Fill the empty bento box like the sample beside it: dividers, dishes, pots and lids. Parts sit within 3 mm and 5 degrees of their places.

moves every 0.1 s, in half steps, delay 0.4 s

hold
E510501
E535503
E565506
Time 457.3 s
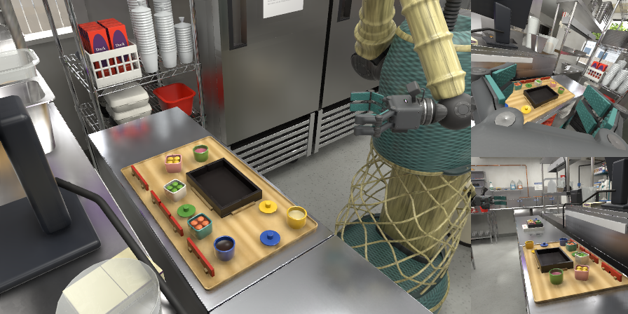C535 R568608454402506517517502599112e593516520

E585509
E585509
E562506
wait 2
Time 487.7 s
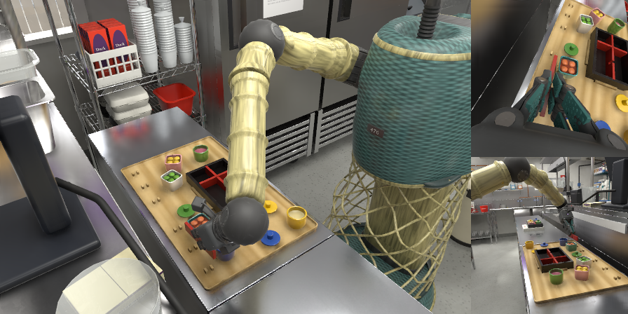C535 R476658408454573551574500567007e514570489

R513498558500462497500
R513500558502462496500
R514500559502464496500
R515498556500464497500
R515498556499462496500
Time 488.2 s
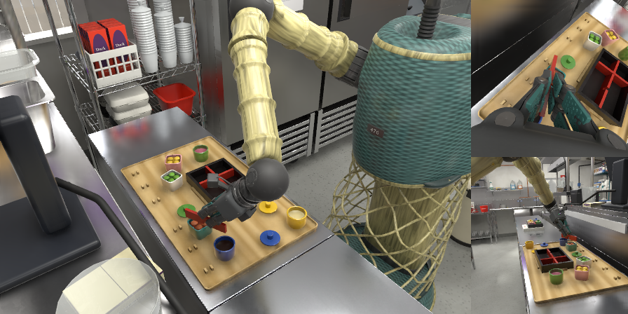C535 R480657423440574531545499589007e509555509

R515500556499462496500
R513500558500462497500
R516500558500462497500
R515498556500462497500
R515498556500462497500
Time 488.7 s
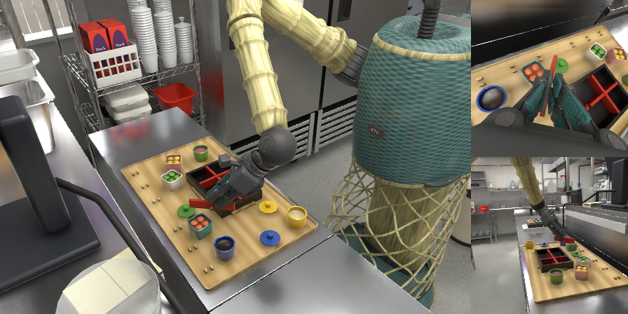C535 R484657440435576506507498600007e504546531

R513500558500462497500
R516500558500462497500
R516500558500462497500
R515502553500464497500
R511504546500468497500e489524597
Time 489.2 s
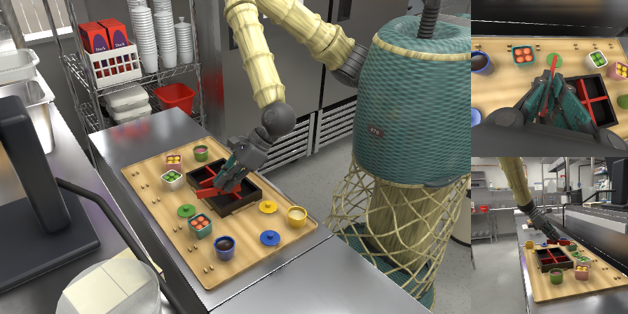C535 R488657454438577485474498597007e499544557

R509508535500476497500
R507510520502486499500
R504506507502494499500
hold
R500500500500500500500
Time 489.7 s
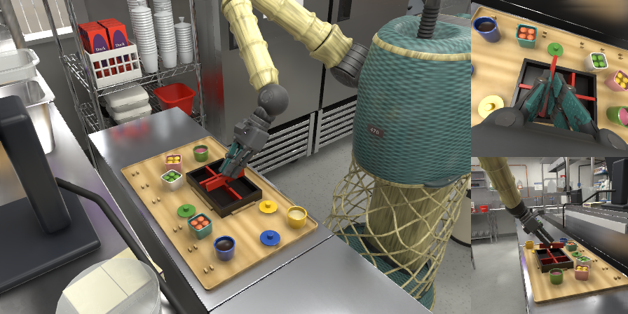C535 R492659468448578466445499583007e496548584

hold
hold
hold
hold
hold
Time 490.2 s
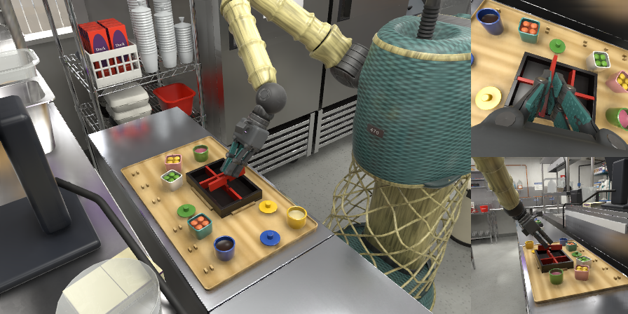C535 R492659469448578465444499583007e496549586

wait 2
R503508497
R507518496
R505518496
R502512499
R499508498498498501500
R499506498
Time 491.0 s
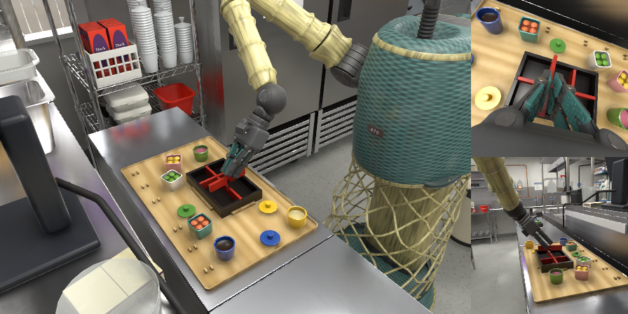C535 R493661468448578466444499583007e495550584

R499508498500500503500
R500510500498500504500
R504514502495500507500
R505516503492500509500
R503516503494500508500
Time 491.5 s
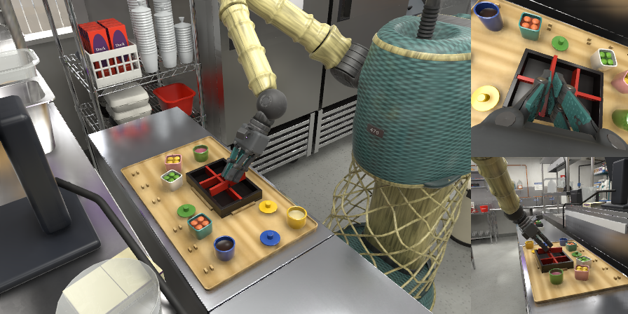C535 R493664468448578465443499582007e494552583

R500514500
R503510500
hold
R500510500502500499500
hold
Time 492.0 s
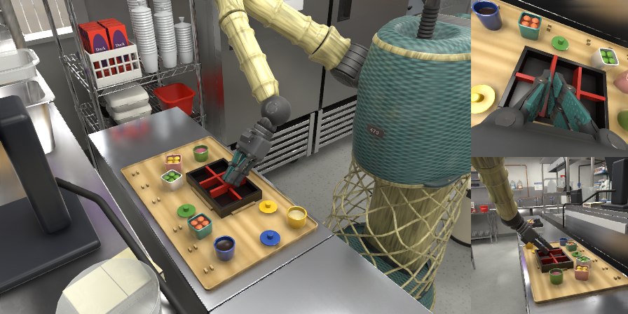C535 R493667468443572461443499582007e491555581

hold
R500506497
R502504496
R503504497
R503506503
R498502504
